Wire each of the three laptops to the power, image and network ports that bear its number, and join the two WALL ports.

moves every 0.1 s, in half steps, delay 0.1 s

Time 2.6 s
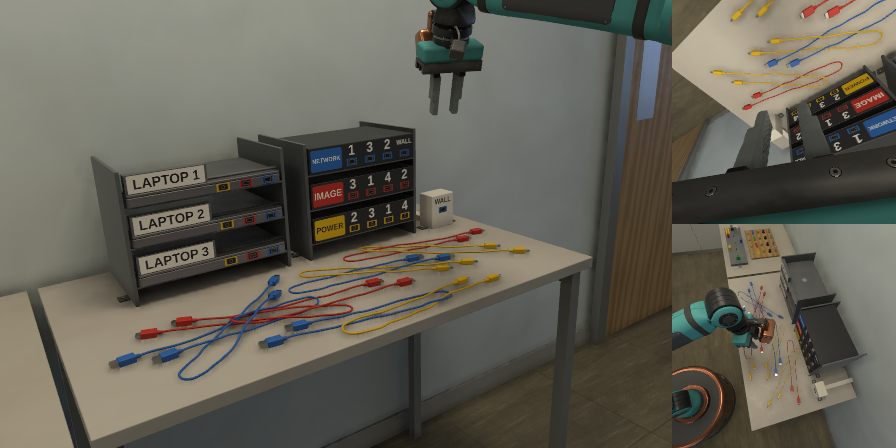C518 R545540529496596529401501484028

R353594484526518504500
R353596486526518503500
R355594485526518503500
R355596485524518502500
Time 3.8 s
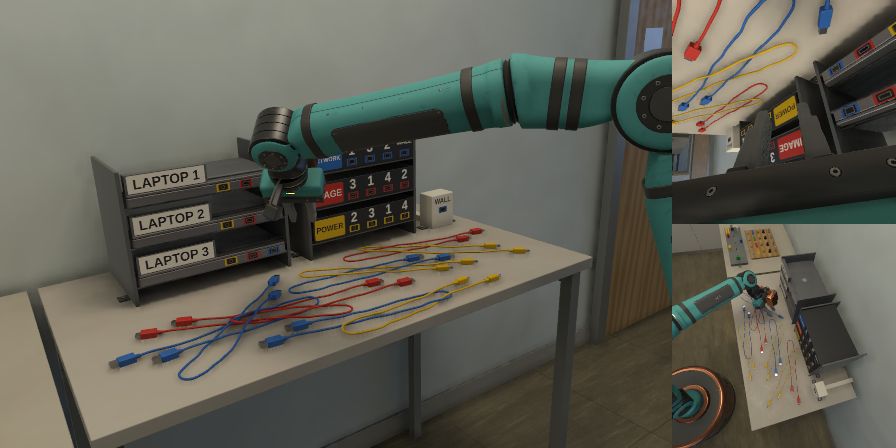C518 R476588523511575565401500516028

R400596497522518496500
R423586501520516496500
R451568503514512497500
R474550504510506498500
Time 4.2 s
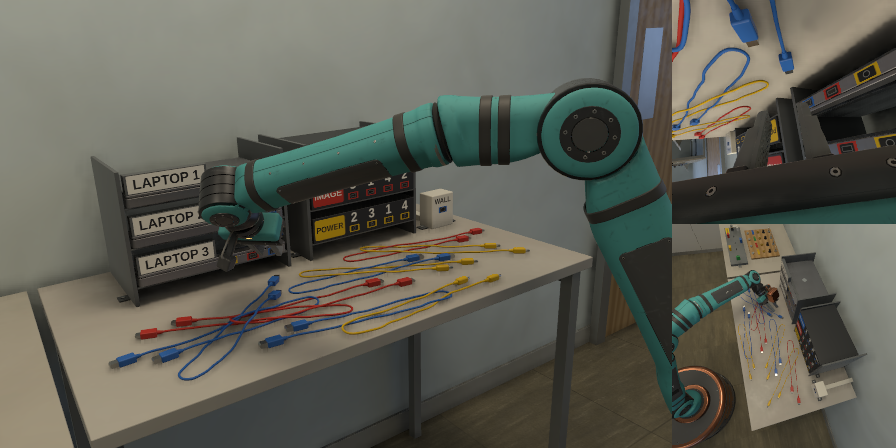C518 R460604523519567572403500526028

R490528503
R499512502
hold
hold
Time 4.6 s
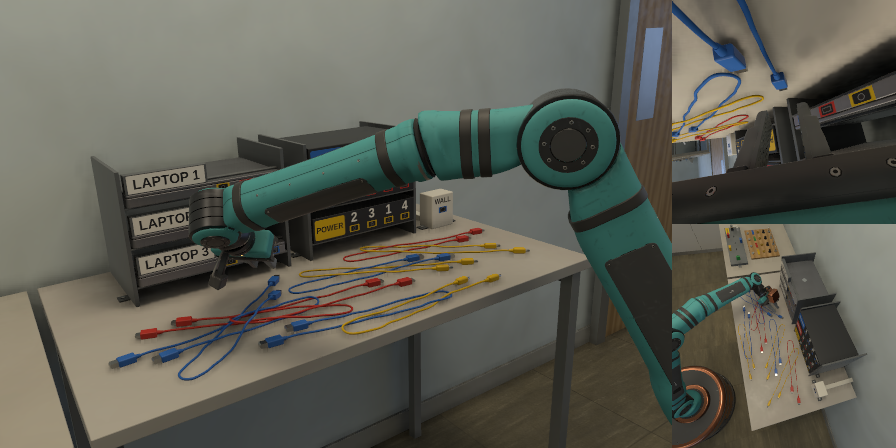C518 R457609524521564574404500527028

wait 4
R504494499
R506492498
hold
hold
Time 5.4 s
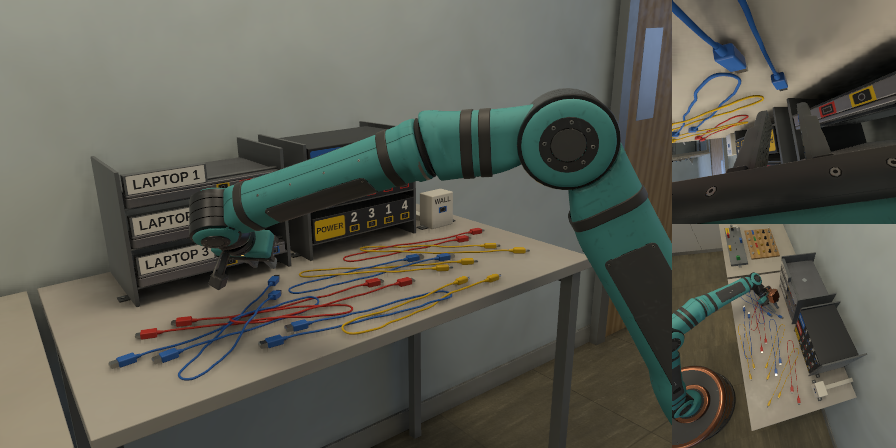C518 R458609524521564574404501527028

hold
R503508510
R505518519501498502500
R508532527501496502500
R508538529501494502500
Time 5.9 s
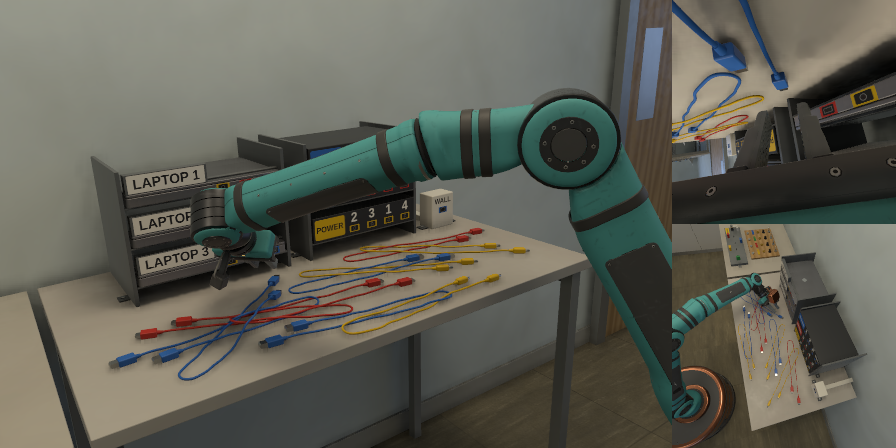C518 R458610525521564574404500527028

R507540527
R506542523
R506538515
R504530509
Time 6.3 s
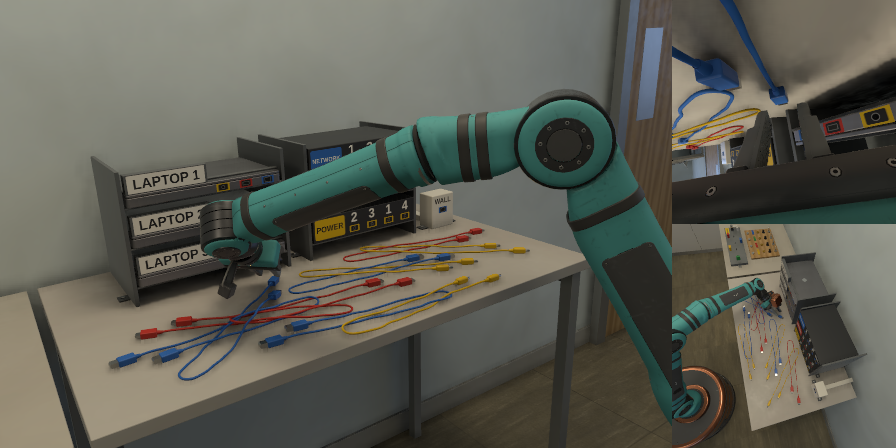C518 R459617529519564574403500525028

R505516503
R504506501500500500472
hold
hold
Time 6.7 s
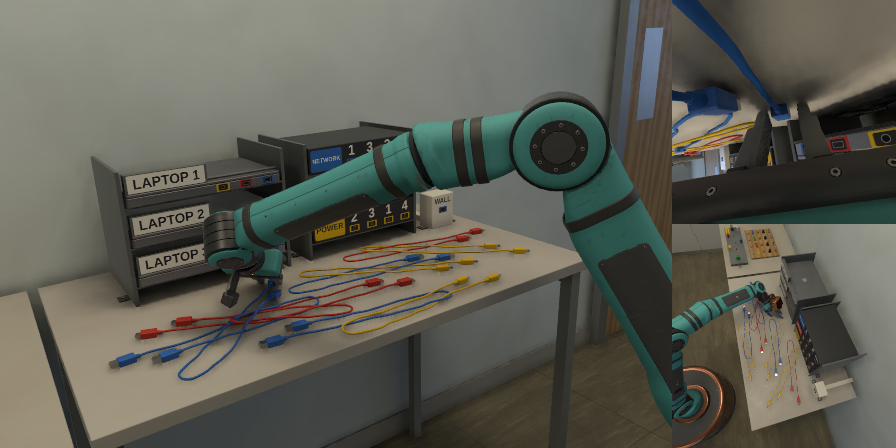C518 R459621530519564574403500524025

hold
R502496500
R502488500
R502476500
R502458500
R502448500
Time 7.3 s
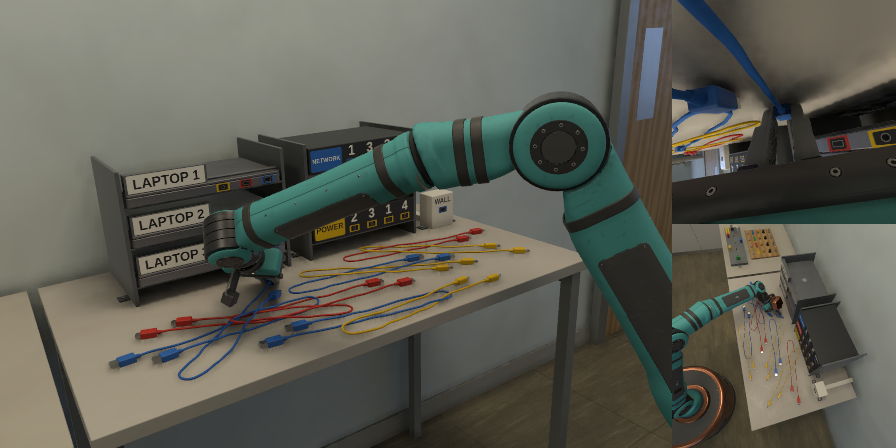C518 R459620531519564574403500524016

R502448500
R502456500
R502470500
hold
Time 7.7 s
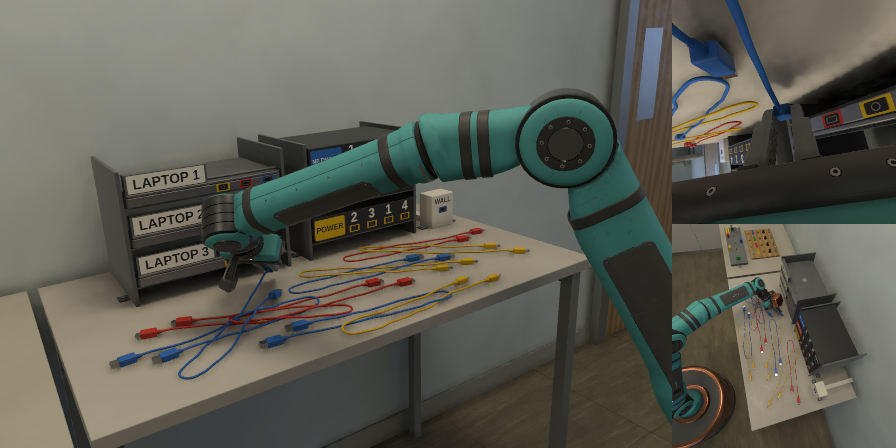C518 R459613531519564574403500524016

hold
hold
hold
R504486499502496500500
R506474500500488500500
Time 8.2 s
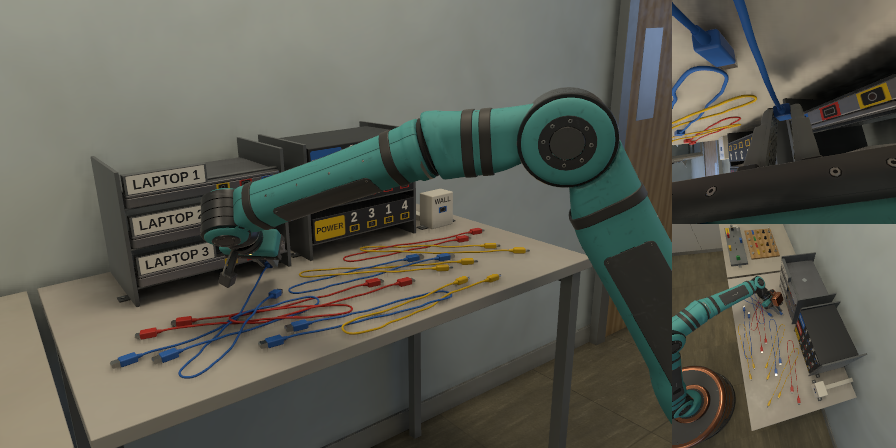C518 R459611531519564574403500524016

R513462503500472502500
R520458506500454502500
R528466509500436502500
R534474512500422502500
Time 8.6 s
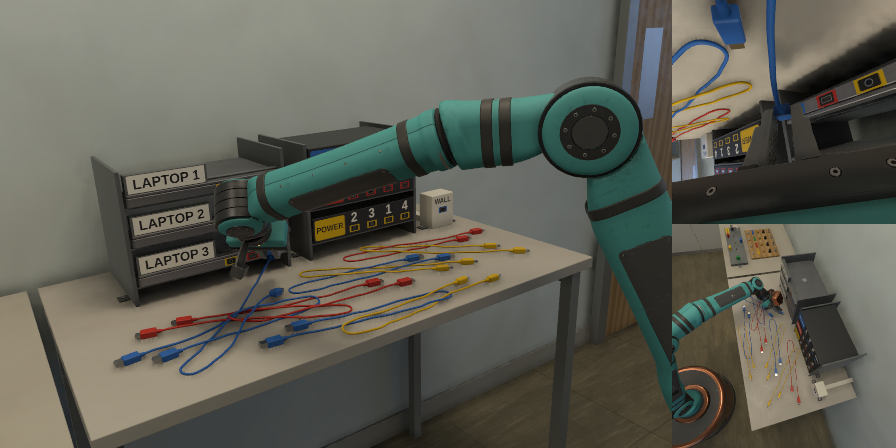C518 R461606531507564577400500509016

R533488515498418502500
R531498518498422502500
R518508522500432502500
R507516525500444500500
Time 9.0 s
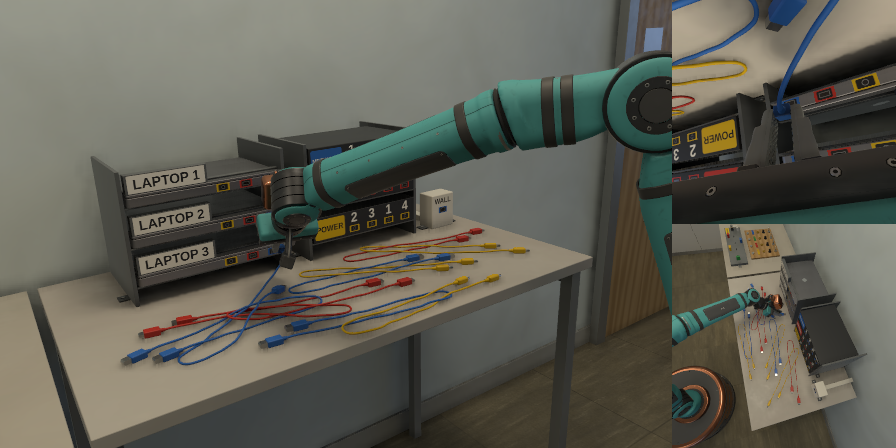C518 R466604534474564572406499467016

R498518525500462500500
R494518521500478500500
R496510516
hold
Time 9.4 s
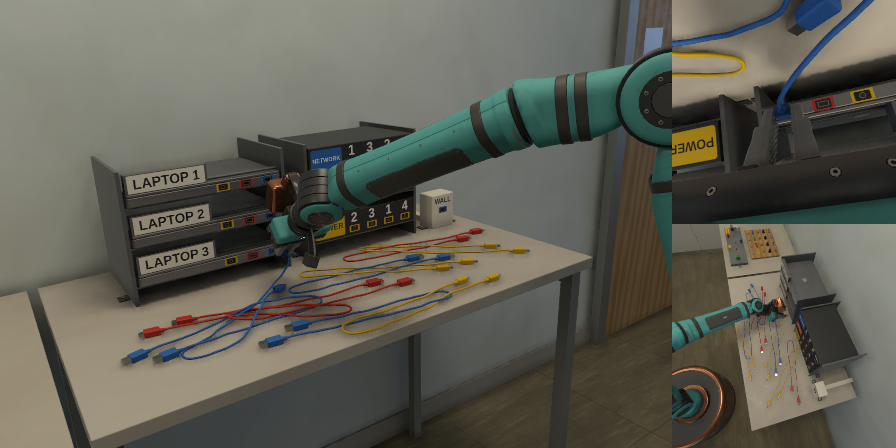C518 R465608538460564565415499448016

R501498503500498500500
hold
hold
hold
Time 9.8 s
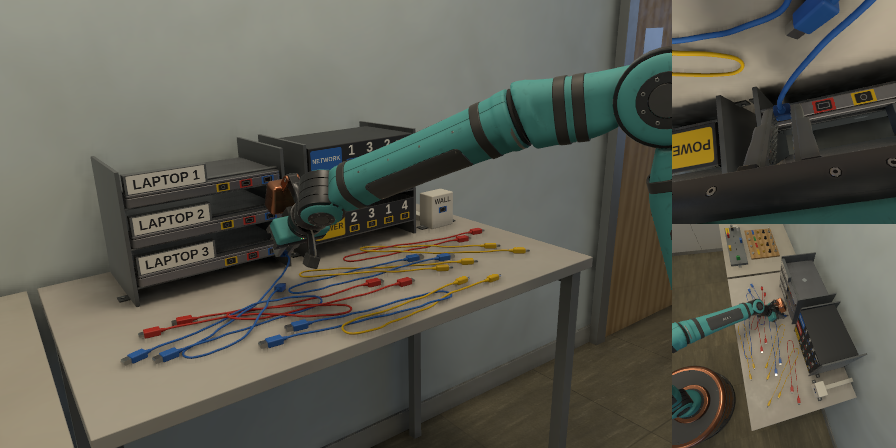C518 R465608539459564564416500447016

hold
hold
R501504503497500498500
R499512509493500496500
R496512514
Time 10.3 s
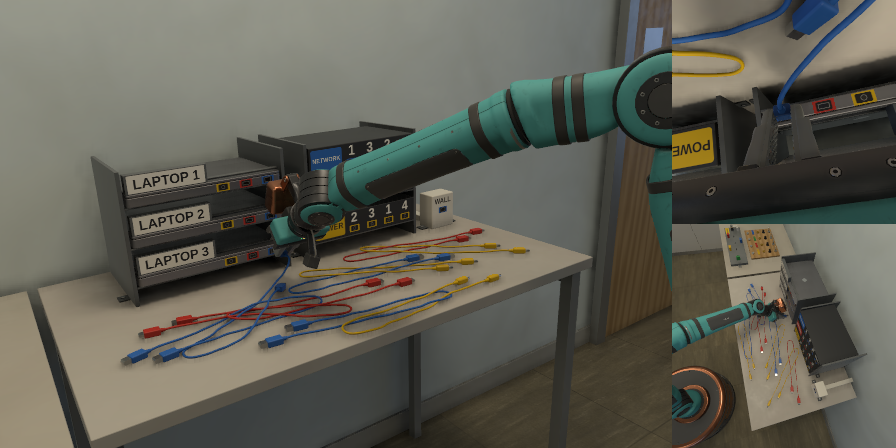C518 R465608539459565564416500446016

R495508516
R493500515
R492496516
R489496521
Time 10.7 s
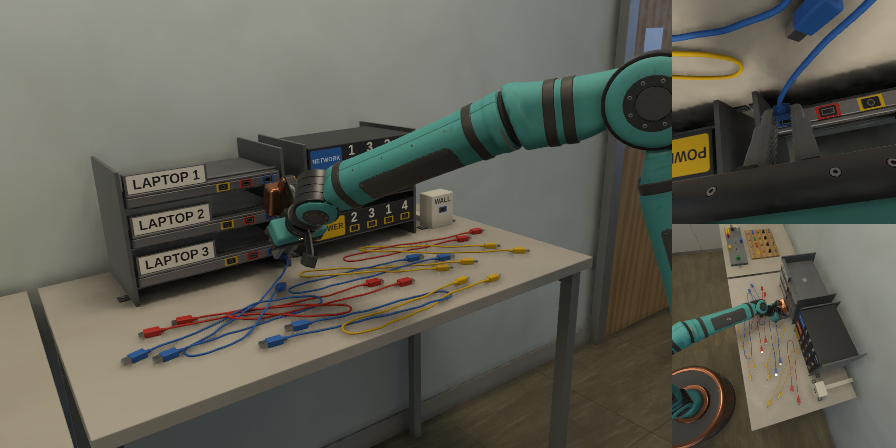C518 R463610541460567562416500446016

R487496525
R486498526
R485498524
R486498522
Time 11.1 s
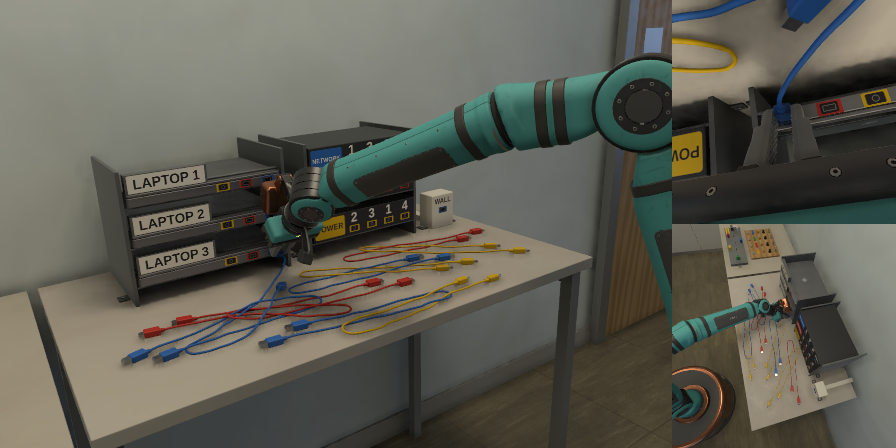C518 R462610544461568562415500447016

R489498517
R496498507
R499498502
R501498498
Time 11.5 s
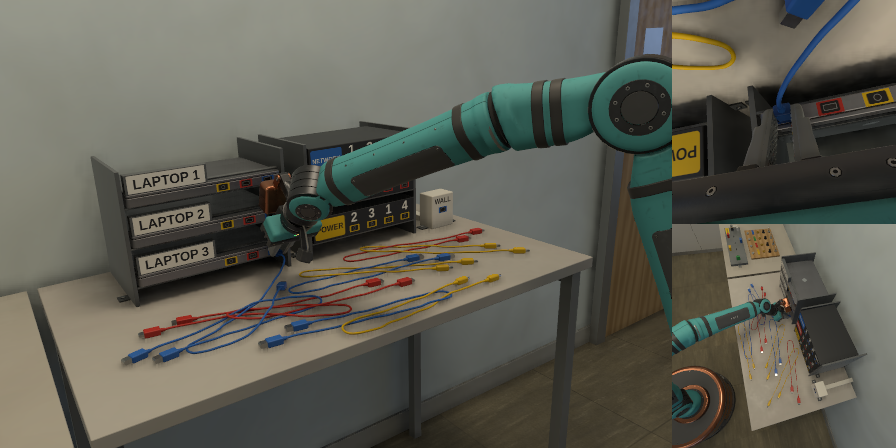C518 R461610545461569562415500447016

R502498497
R504498498
hold
hold
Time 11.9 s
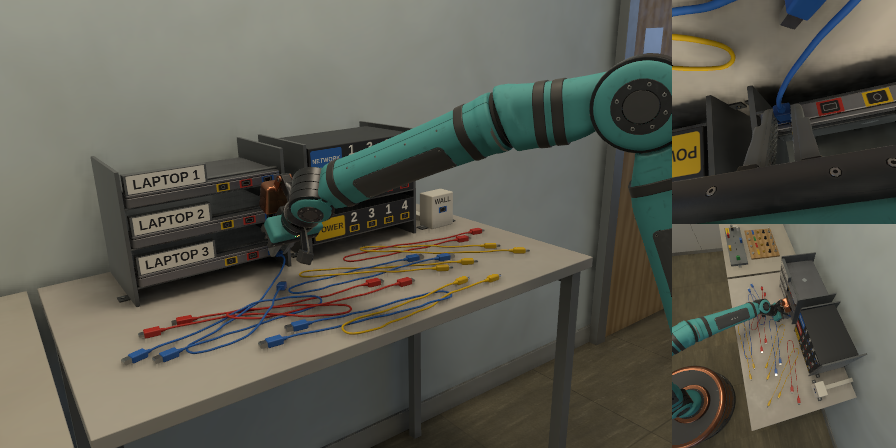C518 R461610545460567562416500446016

R504498498500500500512
hold
hold
hold
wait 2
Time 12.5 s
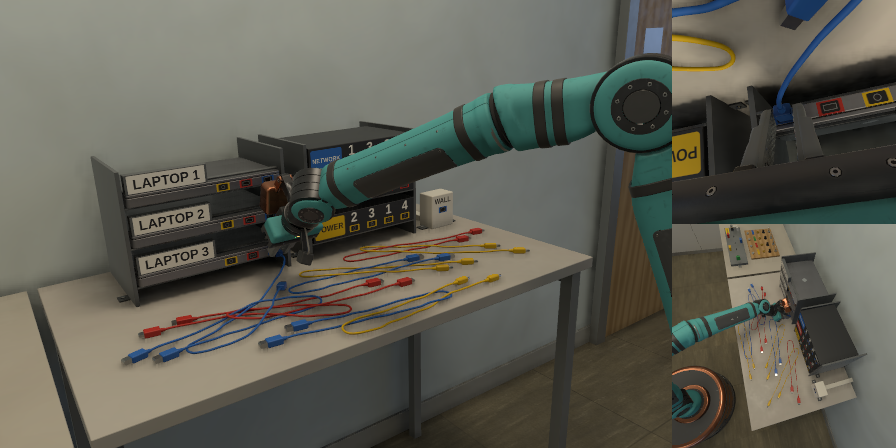C518 R462610545460567562416500446027

R502494497
R507484485500502500500
R510470469500504500490
R513454435500510500500
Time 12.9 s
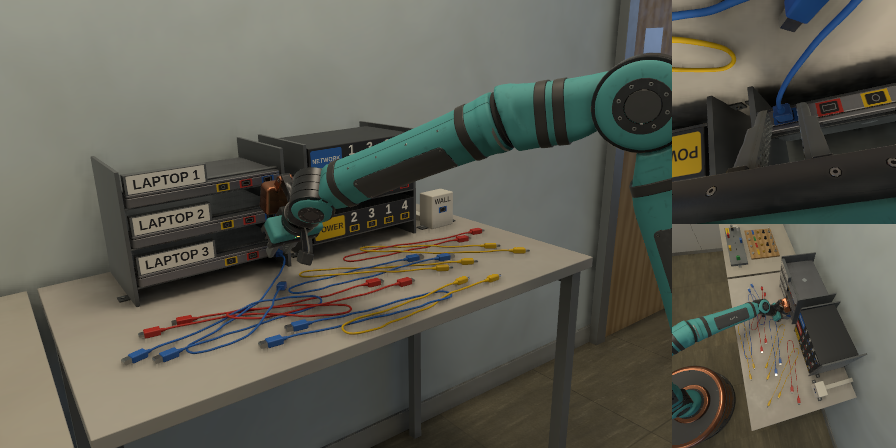C518 R462610544460567562415500447028

R509444402502516501500
R502442370502522501500
R495444349502526501500
R486452336502528501500
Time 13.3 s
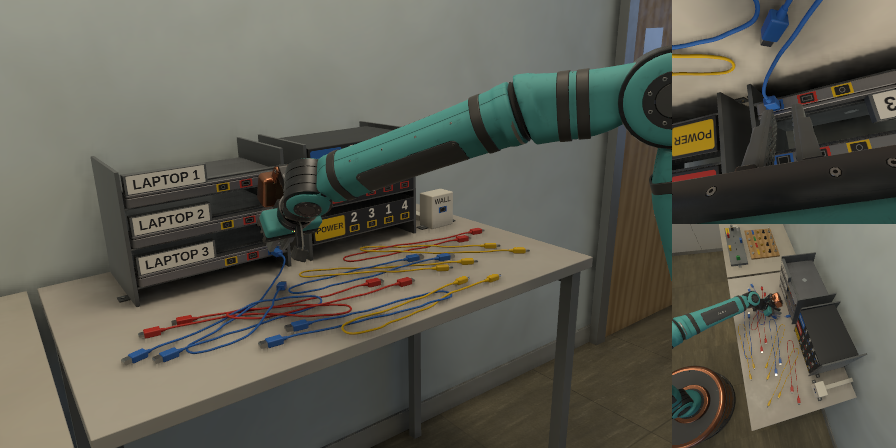C518 R463602528466567566411500454018

R481458330502530501500
R478464328502530501500
R476470327502530501500
R474476326502530501500
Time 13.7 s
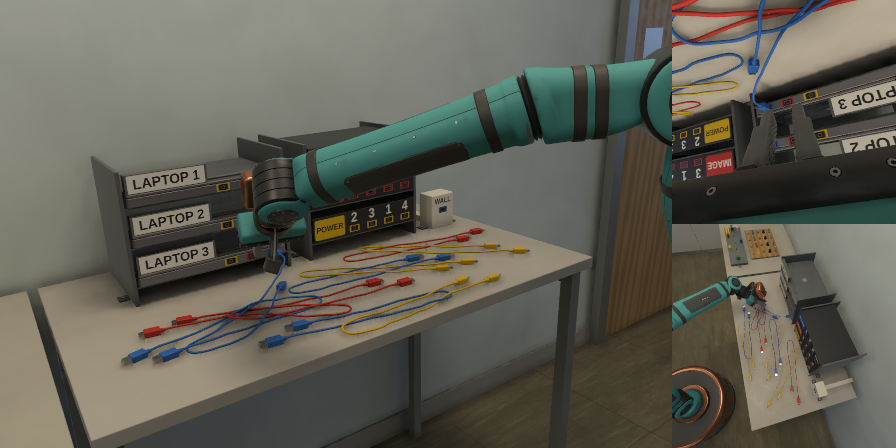C518 R460595502476566572405499469018

R474482325502530501500
R473492328502530501500
R472504336502530500500
R476522360500528498500
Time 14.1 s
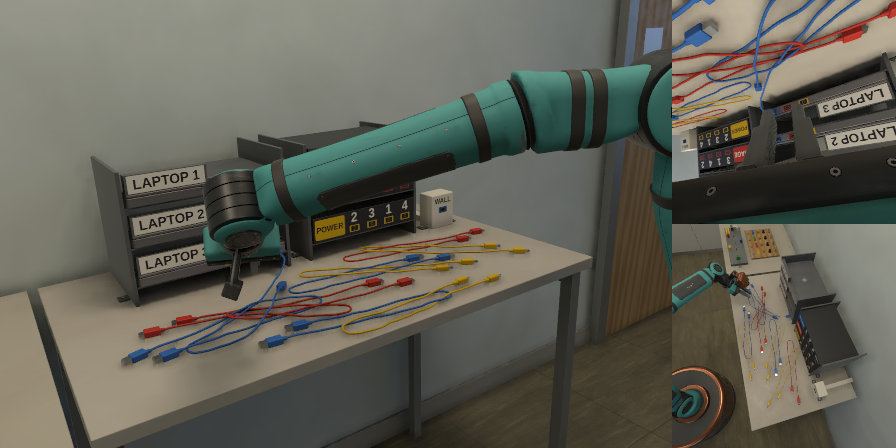C518 R455593474488564576401499485018

R481536386500526498500
R489542425500518498500
R494542458500512500500
R501528482
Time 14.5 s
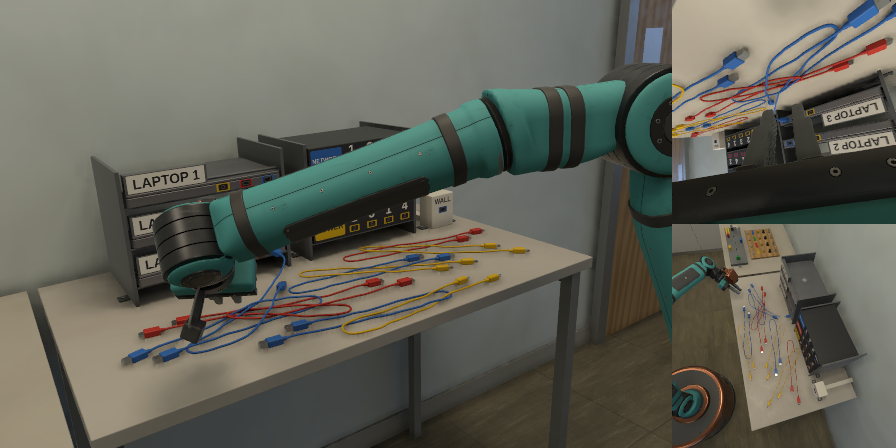C518 R452598457498564577400500498018

R502514494
hold
hold
hold
R502488502498502500500
